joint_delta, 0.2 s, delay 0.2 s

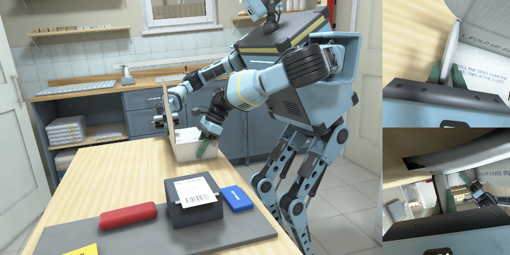R joints 91 43 -84 82 -20 37 -98, 585 -87 850, 19 96 -23, -98 19 1, 3. L joints 125 37 -115 113 53 -59 83, 551 140 832, 50 -10 -86, -16 -99 2, 26. Torso joints 380. Base. Camera 890 986 1220, -34 -89 -31, -92 38 -9

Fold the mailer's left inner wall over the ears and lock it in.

R503500497500496500502497 L503500501498507495495487
